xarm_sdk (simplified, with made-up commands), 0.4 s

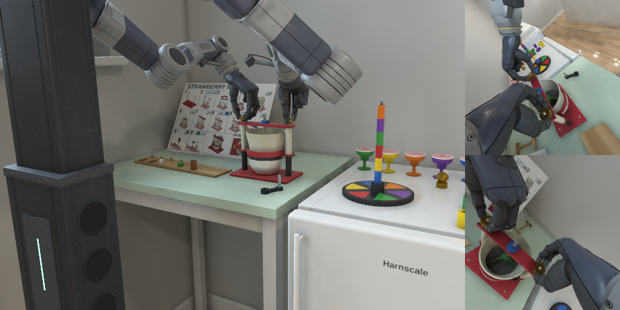R 570 -129 1037, 1 0 -100, 99 15 1, 18, tips 15 29 124, 24 62 126, 6 63 125, -10 42 56, -22 42 51. L 572 27 1036, 0 0 -100, 6 100 0, 19, tips 15 -29 124, 24 -63 126, 6 -63 125, -10 -42 56, -22 -42 51. Base. Camera -564 -654 1218, 82 53 -23, 53 -85 -3
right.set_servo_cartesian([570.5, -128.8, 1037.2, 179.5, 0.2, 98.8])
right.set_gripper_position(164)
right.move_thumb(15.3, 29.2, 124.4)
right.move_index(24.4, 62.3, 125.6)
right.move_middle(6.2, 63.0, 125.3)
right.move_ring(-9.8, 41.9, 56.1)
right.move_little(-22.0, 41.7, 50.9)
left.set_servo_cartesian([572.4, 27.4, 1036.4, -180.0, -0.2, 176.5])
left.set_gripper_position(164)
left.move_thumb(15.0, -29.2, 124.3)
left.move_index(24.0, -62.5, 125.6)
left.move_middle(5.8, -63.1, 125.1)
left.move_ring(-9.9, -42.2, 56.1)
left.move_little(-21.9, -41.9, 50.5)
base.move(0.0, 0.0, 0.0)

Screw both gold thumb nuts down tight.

right.set_servo_cartesian([569.4, -127.8, 1039.6, 179.6, 0.2, 99.8])
right.set_gripper_position(0)
right.move_thumb(17.3, 40.2, 121.4)
right.move_index(23.3, 56.3, 123.6)
right.move_middle(6.2, 58.1, 123.4)
right.move_ring(-9.9, 42.1, 56.0)
right.move_little(-21.7, 41.7, 50.8)
left.set_servo_cartesian([571.9, 26.9, 1038.9, -180.1, -0.4, 177.6])
left.set_gripper_position(0)
left.move_thumb(15.0, -40.0, 121.4)
left.move_index(23.0, -57.3, 123.6)
left.move_middle(5.8, -58.9, 123.0)
left.move_ring(-10.4, -41.6, 56.7)
left.move_little(-21.5, -41.9, 50.3)
base.move(0.1, 0.1, 0.0)
